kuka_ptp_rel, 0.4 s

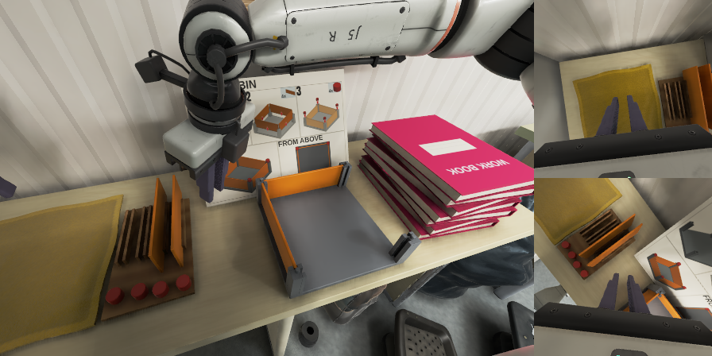R joints 116 21 -98 103 -78 74 36, 451 3 153, 24 16 -96, 71 -70 6, 20. L joints 130 57 -123 91 -76 80 29, 535 372 165, 25 1 -97, 2 -100 0, 20. Torso joints 211. Base. Head -15 42. Camera 151 -22 437, 72 -19 -67, -26 -97 0

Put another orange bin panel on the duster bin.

R: PTP_REL {A1 0.36, A2 -9.98, A3 -2.16, A4 -6.57, A5 -3.85, A6 -1.15, A7 18.68}
